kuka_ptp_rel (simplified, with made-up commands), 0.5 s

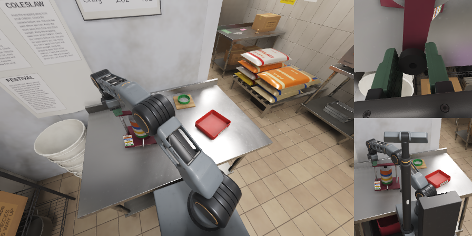R joints -29 48 52 0 79 111, 581 289 252, 0 0 -100, -99 -13 0, 31. Torso joints 581. Base. Head -18 48. Camera 15 143 747, 63 -21 -75, -31 -95 0

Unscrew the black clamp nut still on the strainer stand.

PTP_REL {A1 -0.02, A2 0.04, A3 -0.11, A4 -0.04, A5 0.18, A6 -59.29}
GRIP(0.0)
